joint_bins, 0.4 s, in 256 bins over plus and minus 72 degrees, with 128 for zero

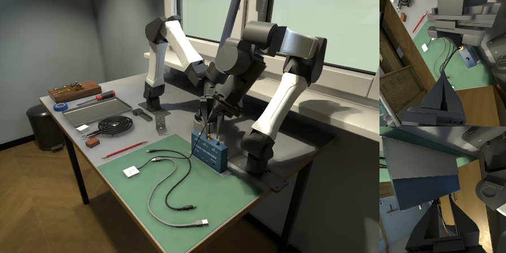R joints 93 14 117 -13 132 21, 141 177 103, 64 68 -36, -73 69 1, 28. L joints 1 -44 119 81 69 47, 181 209 199, 37 -35 -86, -57 64 -51, 0. Camera 623 645 513, -56 -67 -49, -77 64 -1

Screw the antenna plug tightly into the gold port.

106 116 145 110 55 92 96 128 128 128 128 128 128 0
